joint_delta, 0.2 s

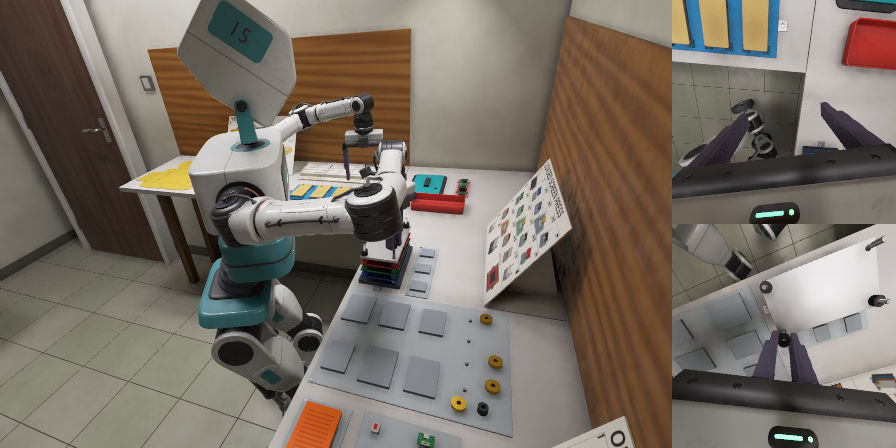R joints 103 32 -95 107 -79 89 -51, 415 -103 948, 0 0 -100, 81 58 0, 19. L joints 94 65 -78 111 97 -103 -55, 410 310 980, 0 0 -100, 97 -22 0, 122. Torso joints 326. Base. Camera 226 -939 1516, 4 86 -50, 99 -10 -9

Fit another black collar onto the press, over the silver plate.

R494500496502493494501489 B500500500
